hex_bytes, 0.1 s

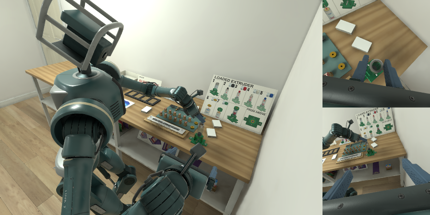R 105 381 343, 44 41 80, 86 7 -51, 110. L 247 546 795, 67 74 6, 9 1 -100, 34. Base. Camera 1510, 2 52 85, 100 -4 0

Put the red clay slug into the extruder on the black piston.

8008008008008008000008057097EB81B7F07D2B17800800800
